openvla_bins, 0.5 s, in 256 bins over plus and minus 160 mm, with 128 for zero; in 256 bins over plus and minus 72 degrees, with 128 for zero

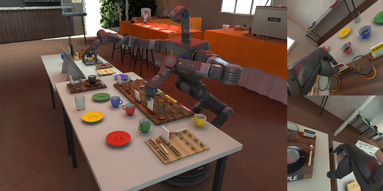R -407 -260 1733, -1 91 41, -100 -2 2, 72, tips 15 3 124, 24 90 125, 6 90 125, -10 40 66, -21 39 59. L 36 16 1239, -9 93 36, 85 -12 52, 0, tips 15 -37 124, 17 -51 126, 7 -44 67, -10 -41 59, -21 -41 54. Base. Camera 622, 1 -91 -40

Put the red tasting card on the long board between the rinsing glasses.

128 128 128 128 128 128 191 128 128 128 128 128 128 128 128 128 128 128 128 128 128 128 128 131 130 131 127 123 1 128 128 128 128 128 128 128 128 128 128 128 128 128 128 128 128 128 128
